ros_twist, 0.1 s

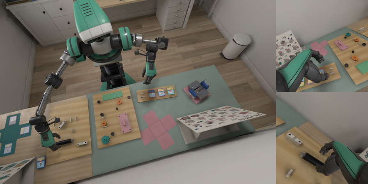R 725 -422 82, 3 0 -100, 100 -1 3, 43, tips 15 18 124, 24 76 126, 7 75 125, -10 40 66, -22 39 59. L 474 254 212, 0 -32 -95, -100 0 0, 43, tips 15 -17 125, 24 -76 125, 6 -76 126, -10 -40 66, -21 -39 59. Base. Camera 946 118 1021, -43 7 -90, 25 97 -4

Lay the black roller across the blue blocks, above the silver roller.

right_twist: {linear: {x: 0.003, y: -0.001, z: -0.066}, angular: {x: 0.00, y: 0.00, z: 0.00}}
right_gripper: {position: 0.043}
right_thumb: {thumb_x: 0.000, thumb_y: 0.000, thumb_z: 0.000}
right_index: {index_x: 0.000, index_y: 0.000, index_z: 0.000}
right_middle: {middle_x: 0.000, middle_y: 0.000, middle_z: 0.000}
right_ring: {ring_x: 0.000, ring_y: 0.000, ring_z: 0.000}
right_little: {little_x: 0.000, little_y: 0.000, little_z: 0.000}
left_twist: {linear: {x: 0.000, y: 0.000, z: 0.000}, angular: {x: 0.00, y: 0.00, z: 0.00}}
left_gripper: {position: 0.043}
left_thumb: {thumb_x: 0.000, thumb_y: 0.000, thumb_z: 0.000}
left_index: {index_x: 0.000, index_y: 0.000, index_z: 0.000}
left_middle: {middle_x: 0.000, middle_y: 0.000, middle_z: 0.000}
left_ring: {ring_x: 0.000, ring_y: 0.000, ring_z: 0.000}
left_little: {little_x: 0.000, little_y: 0.000, little_z: 0.000}
cmd_vel: {linear: {x: 0.000, y: 0.000}, angular: {z: 0.00}}
